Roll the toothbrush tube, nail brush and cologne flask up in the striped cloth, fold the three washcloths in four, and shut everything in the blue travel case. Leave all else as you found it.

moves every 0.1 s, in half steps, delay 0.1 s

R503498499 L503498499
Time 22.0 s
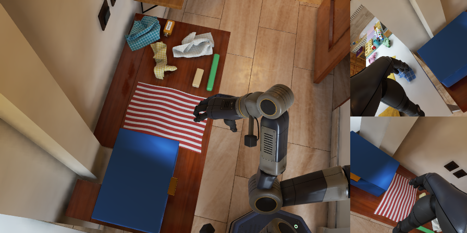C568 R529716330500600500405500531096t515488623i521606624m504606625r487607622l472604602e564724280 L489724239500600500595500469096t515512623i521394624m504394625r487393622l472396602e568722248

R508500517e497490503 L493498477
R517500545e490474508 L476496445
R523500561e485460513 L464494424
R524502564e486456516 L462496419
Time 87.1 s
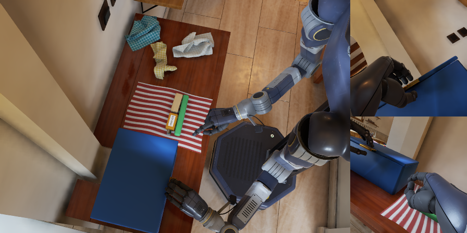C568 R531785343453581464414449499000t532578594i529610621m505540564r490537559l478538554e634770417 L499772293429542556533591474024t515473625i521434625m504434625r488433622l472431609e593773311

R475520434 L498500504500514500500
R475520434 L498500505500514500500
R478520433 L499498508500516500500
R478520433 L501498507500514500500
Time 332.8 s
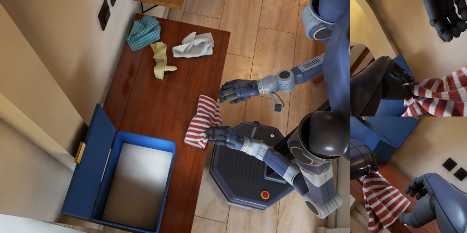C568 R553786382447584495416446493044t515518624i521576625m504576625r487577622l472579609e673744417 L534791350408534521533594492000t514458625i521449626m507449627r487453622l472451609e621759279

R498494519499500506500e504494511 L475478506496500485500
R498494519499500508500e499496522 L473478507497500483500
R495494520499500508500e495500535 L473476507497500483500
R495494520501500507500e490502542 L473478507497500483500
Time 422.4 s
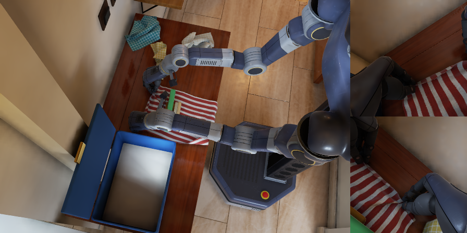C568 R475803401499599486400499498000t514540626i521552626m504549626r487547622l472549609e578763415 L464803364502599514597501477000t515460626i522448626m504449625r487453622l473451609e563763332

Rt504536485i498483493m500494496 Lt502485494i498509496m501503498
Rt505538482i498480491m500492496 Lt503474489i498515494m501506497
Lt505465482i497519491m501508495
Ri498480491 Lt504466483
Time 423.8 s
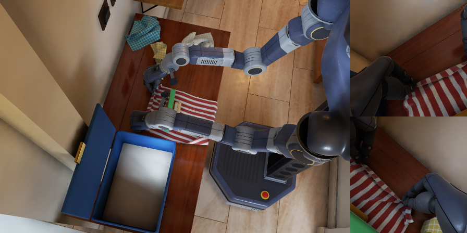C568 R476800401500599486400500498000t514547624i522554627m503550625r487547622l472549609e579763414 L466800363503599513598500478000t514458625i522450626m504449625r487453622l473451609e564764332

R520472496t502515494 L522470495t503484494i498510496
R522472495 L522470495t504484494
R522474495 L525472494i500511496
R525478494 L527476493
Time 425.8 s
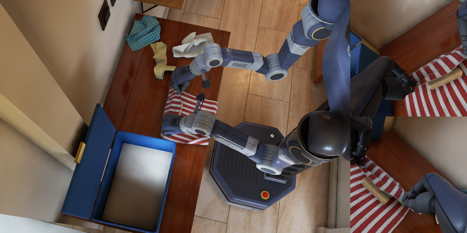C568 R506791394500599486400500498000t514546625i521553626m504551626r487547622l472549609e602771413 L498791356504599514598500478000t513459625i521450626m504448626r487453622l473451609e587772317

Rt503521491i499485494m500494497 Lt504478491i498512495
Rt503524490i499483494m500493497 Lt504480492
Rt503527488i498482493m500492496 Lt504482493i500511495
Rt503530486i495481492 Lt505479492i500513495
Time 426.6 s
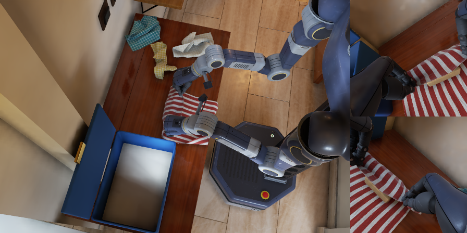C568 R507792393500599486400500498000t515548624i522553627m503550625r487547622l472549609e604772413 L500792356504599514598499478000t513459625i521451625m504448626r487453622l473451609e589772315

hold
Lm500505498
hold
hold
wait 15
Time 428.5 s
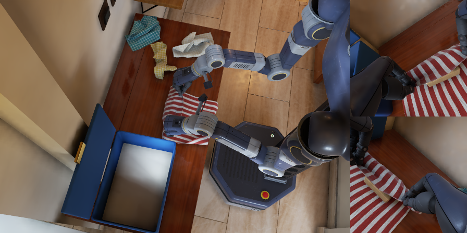C568 R507792394500599486400500498000t515548624i522554627m503550625r487547622l472549609e604772413 L500792356504599514598499478000t513459625i521451625m504449626r487453622l473451609e589772315

hold
R504504500 L504502500
R509506500 L510504498
R509508500 L510504498
R509506500 L510504498t504479492i499511495m500506497
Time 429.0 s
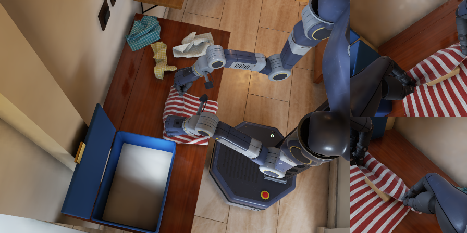C568 R508792393500599486400500498000t515548624i522554627m503550625r487547622l472549609e605772413 L501793356504599514598499478000t513459625i521451625m504449626r487453622l473451609e590772314

Lt504476491i499513495
Lt505473488i499514494m501507496
R500502500 Lt506470487i499516493m501508496
Lt506468484i498518491m501509495
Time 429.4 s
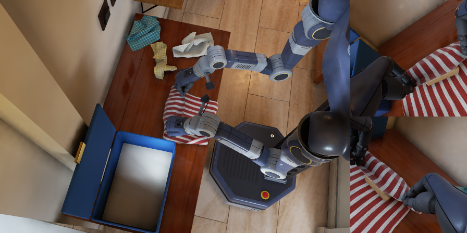C568 R509793393500599486400500498000t515548624i522554627m503550625r487547622l472549609e606772413 L502793355504599514598499478000t513458625i521450625m504448626r487453622l473451609e591772313

Lt506467483i498519491
Lt506467484
R504502500t503521490i498486495m501497497r500504501l499504500 L503500499t505476489i499512495m501505497r500496501l499496500
R506502501t500497499i499499498m501507499r500511501l499512501 L505502498t503496497i499498499m500495499r500490501l498490500
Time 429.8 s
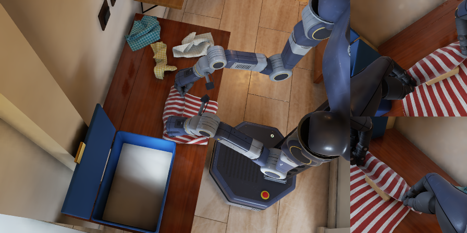C568 R509793393500599486400500498000t515548624i522554627m503550625r487547622l472549609e606772413 L502793355504599514598499478000t513458625i522450626m503448626r487453622l473451609e591772313

R507502499t500481501i500509500m501514501r499520502l499520501 L507502499t501512500i499487501m500492500r500486500l498484500
R507502499t501484500i499507498m501515501r500513499l501514500 L507500499t501515500i499485500m500487500r500486499l500485500
R506502496t500479500i498512498m500513501r501509499l501506499 L507502499t501517501i498485499m500487501l502493500
R506502496t500491500i499507499m500510501l501502499 L506502501t500508500i499494499m501489500r500494500l501496500
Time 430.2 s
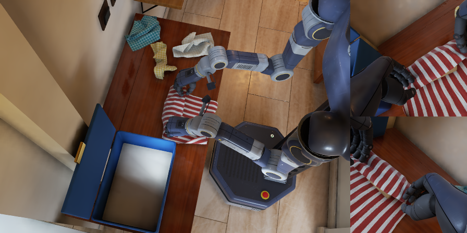C568 R510793393500599487400500498012t515534624i522560625m504562625r487564622l472567610e607772413 L503793355504599514598499478015t515468624i522438626m504439625r487438621l472434610e592772312

R507502499t499496500i500504500m500507501 L507502499t500502500m501493500
R507502499t500501500m500505501 L509502500t500499500m501495500
R515500496i500499500 L516500499
R525500494m500502501 L524498496t500499500i500501500m500499501
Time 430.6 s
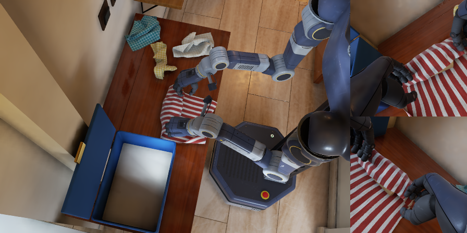C568 R512794393500599487400500498025t515528624i521566625m504569625r488566622l472568609e608772413 L505794355504599514598499478026t515473624i521434625m505430625r487434622l472432610e593772311

R529498494m500498500 L527498493m499503501
R529498494m500496500 L527498493m499504500
R518498495m500496500 L520500496m500504500
R505500498
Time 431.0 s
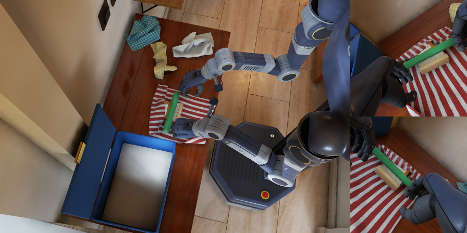C568 R518794391501599486400500498023t515528624i521566625m504567625r488566622l472568609e614772413 L510794353504599514598499478023t515472624i521435625m504433625r487434622l472432610e597772306

hold
Rm500499500
R502498501
hold
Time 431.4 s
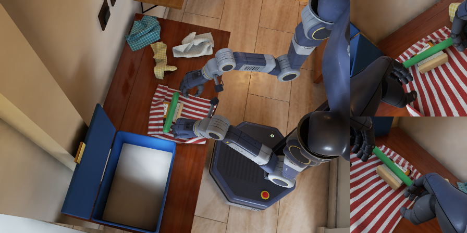C568 R517794391501599486400500498022t515528624i521566625m504566626r488566622l472568609e614772413 L510794353504599514598499478023t515472624i521435625m504434625r487434622l472432610e597772306

hold
R502498501
R502498501
hold
L502498501
hold
R511494500t500491501i500508501m500509500r500508500l500508500 L508494497499500502500t500508500i500492500m500492500r500492500l500492500
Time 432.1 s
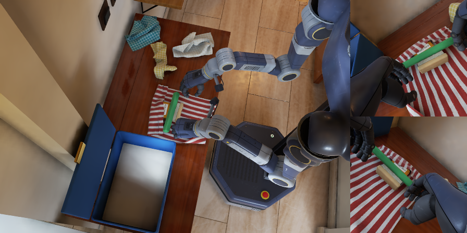C568 R518793391501599486400500498022t515528624i521566625m504565626r488566622l472568609e614772413 L510794353504599514598499478023t515472624i521435625m504434625r487434622l472432610e597772306

R527486503503502503500t500485501i500515501m500513500r500514500l501512500 L523486488498500504500t500515500i500485500m500487500r500486500l500486500
R541480506505502504500t500486500i500513500m500513500r500513500l501511500 L536480483498500505500m500487500r500487500l500486500
R547478504503502503500l500508500 L540478481498500505500r500492500
R545478503503502503500 L537478482498500505500
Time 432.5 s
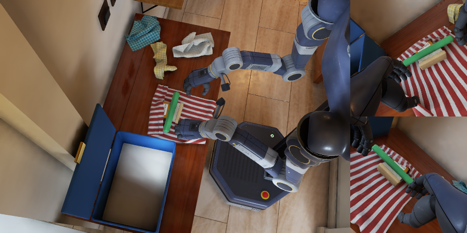C568 R524790392498599488400498499049t515515625i521579626m504578626r488579622l473580609e619772413 L515791351501599512598502478049t515485624i521421625m504421626r487421622l472418610e601771302

R544478505505502504500 L536478483498500505500
R543478506505502504500 L536478483498500504500
R543480506505502504500 L537478482498498504500
R544480505503502503500 L537480482496500505500e521484459
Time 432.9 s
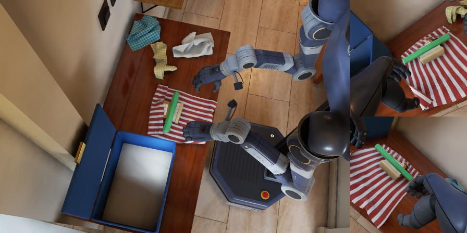C568 R533785394495599491400495501052t515513624i521580625m504580626r488581622l472583610e629771414 L523786347497599511598505479052t515487624i521420625m504420626r487419622l472417610e607769294

R545478503502502505500 L537480482496500505500e521482459
R536482503503502503500 L531482485498500504500e519486469
L517490492
R504498502 L504498500500500500500
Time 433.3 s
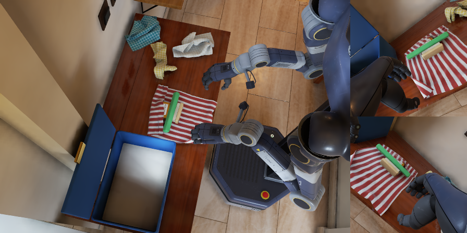C568 R541781395491599493400492502052t515513624i521580625m504580626r488581622l472583610e638768415 L530782343494599509597508479052t515487624i521420625m504420626r487419622l472417610e612765286

hold
R500500500
hold
hold
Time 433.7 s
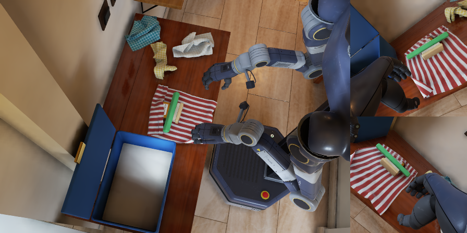C568 R541782395492599493400492502052t515513624i521580625m504580626r488581622l472583610e638768415 L530782343494599509597508479052t515487624i521420625m504420626r487419622l472417610e612765285

R501502498
R501502498
L502500501
hold
hold
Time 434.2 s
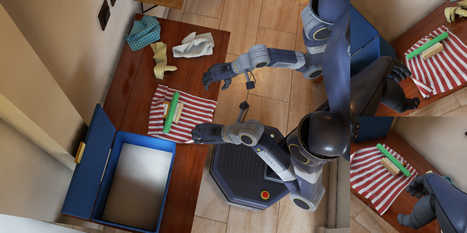C568 R541782394492599493400492502052t515513624i521580625m504580626r488581622l472583610e638769415 L530782343494599509597508479052t515487624i521420625m504420626r487419622l472417610e612765285

R485500518499490502500t500504500i500497500m500496500r500497500l500498500 L480502511498502499500t500497500i500503500m500503500r500503500l500502500
R469498534498478504500t500506500i500495500m500494500r500495500l500496500 L457506522496502498500t500493499m500502499l500503500
R464498541498476504500r500495500 L446506528496502498500t500497500m500502500l500501500
R464498541498476504500t500504500i500495500m500496500r500495500l500496500 L446504528495504498500t501493499i500503500m500502499l500501500
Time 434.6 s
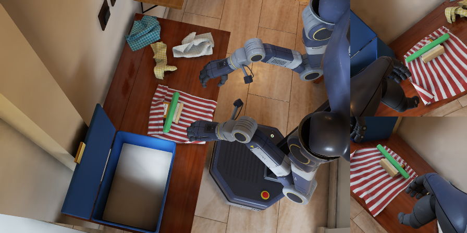C568 R537782399491599492401490492044t515517624i521577625m504575626r488577622l472580610e636769413 L524783346495600507597506478046t515483624i521422625m504422625r487422622l472419610e607768291

R464496541498476504500i500499500m500499500l500495500 L449504525t500501500i501500500m500501500
R465496539498476504500t501511498i500494499m500496499 L449504525496502498500
R466496537498476504500t500502500i500499500m500498500 L449504525497502497500
R465496539498474505500t500511498i500493499m500496499 L449504525497504497500
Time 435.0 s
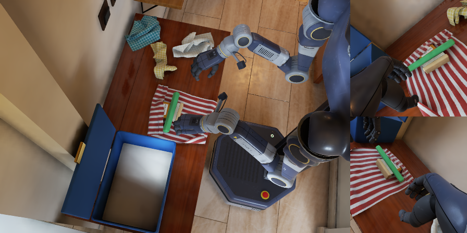C568 R528781408491599489404488473033t516524624i521572625m504572625r488573622l472575610e624772411 L512784352498600504597503475045t515482624i521423625m504423625r487422622l472420610e597772306

R465498539498474505500t499496501i500501501m500501500 L449504525496504498500
R465498539498476504500 L451504526496502498500
R465496539498476504500 L451506526496502498500
R468496536498478504500i500501500 L454504523496504498500
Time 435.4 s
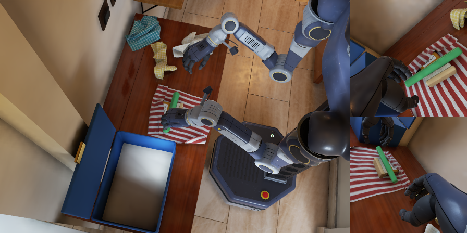C568 R520781417490598485412485456034t515523624i521572626m504572625r488573622l472575610e610772412 L500785358501600501596500473045t515483624i521423625m504423625r487422622l472420610e587772318

R482496520499486502500 L472500514
R497498507
hold
hold
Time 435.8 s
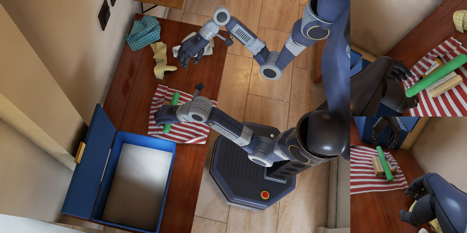C568 R516781421490598483416483448036t515521624i521572625m504572625r488573622l472575610e601771415 L495786361501600500596499471045t515483624i521423625m504423625r487422622l472420610e581771323

L503500499
hold
R499500497 L500500500
L500500500
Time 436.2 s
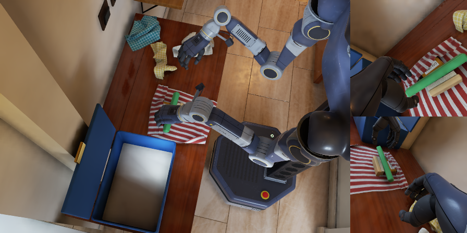C568 R516781421490598484416483448036t515521624i521572625m504572625r488573622l472575610e601771415 L495786361501600500596499471045t515483624i521423625m504423625r487422622l472420610e581771323

hold
hold
R502498501 L503504508
L503510517500498500500
L504512520
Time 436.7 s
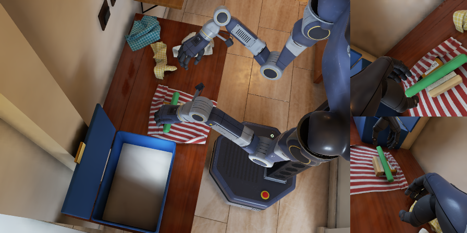C568 R516781421490598484416483448036t515521624i521572625m504572625r488573622l472575610e601771415 L495787362501600500596499471045t515483624i521423625m504423625r487422622l472420610e581771323

L506512520
L506512520500498500500
L505512518
L502512510
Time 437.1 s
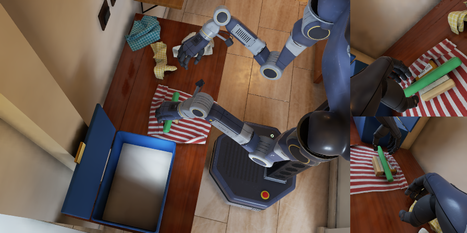C568 R516781421490598484416483448036t515521624i521572625m504572625r488573622l472575610e601771415 L495790366501600500596499473045t515483624i521423625m504423625r487422622l472420610e581771324

L502516501
L503516499
L503516499
L503516499
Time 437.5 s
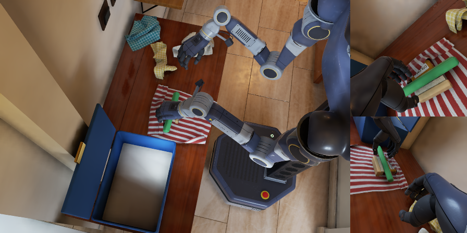C568 R516781421490598484416483448036t515521624i521572625m504572625r488573622l472575610e601771415 L496793368501600500596499473045t515483624i521423625m504423625r487422622l472420610e582771323

L503514499
L501508498
hold
hold
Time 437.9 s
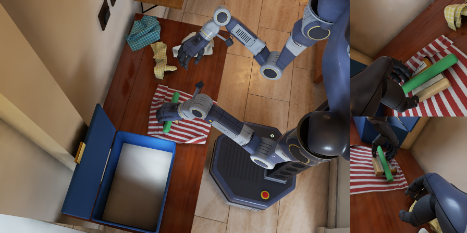C568 R516781421490598484416483448036t515521624i521572625m504572625r488573622l472575610e601771415 L496796368501600500596499473046t515483624i521423625m504423625r487422622l472420610e583771322

hold
Lt500500501
hold
L503498499
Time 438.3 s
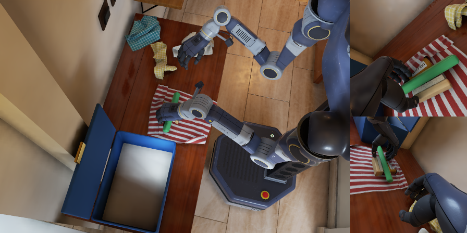C568 R516781421490598484416483448036t515521624i521572625m504572625r488573622l472575610e601771415 L496796368501600500596499473046t515484624i521423625m504423625r487422622l472420610e583771322

Lt501499500
hold
hold
Lt500494500i500504500m500504500r500505500l500503500
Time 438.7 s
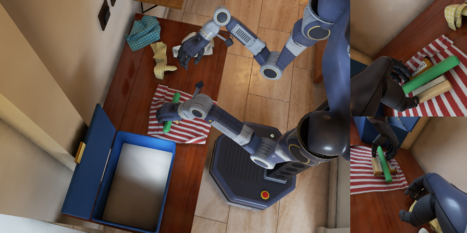C568 R516781421490598484416483448036t515521624i521572625m504572625r488573622l472575610e601771415 L496796368501600500596499473047t515484625i521423625m504423625r487422622l472420610e583771322

hold
Li500504500m500504500r500505500l500503500
Lt501495499i500504500m500504500r500505500l500503500
Lt501500499i500504500m500505500r500505500l500503500
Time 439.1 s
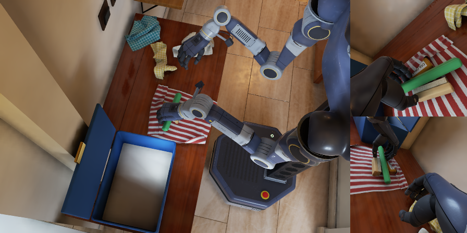C568 R516781421490598484416483448036t515521624i521572625m504572625r488573622l472575610e601771415 L496796368501600500596499473039t514480625i521426625m504426625r487427622l472422610e583771322

Lt500501500i500504500m499500500r500505500l500503500
Li500504500r500506500l500503500
Li500504500m500498500r500506500l500504500
Li500504500r500506500l500504500
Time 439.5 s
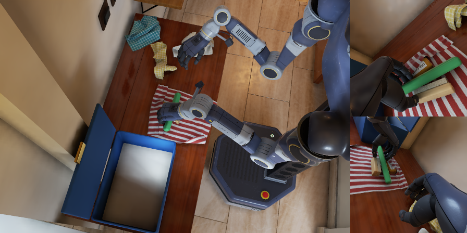C568 R516781421490598484416483448036t515521624i521572625m504572625r488573622l472575610e601771415 L496796368501600500596499473038t515482625i521431625m504428625r487433622l472426610e583771322

Li500504500r500500499l500504500
Lt501496499i500499500r500500499l500505500
Lt501491499i499501500m500501500
Lt501486498i499504499m500503500
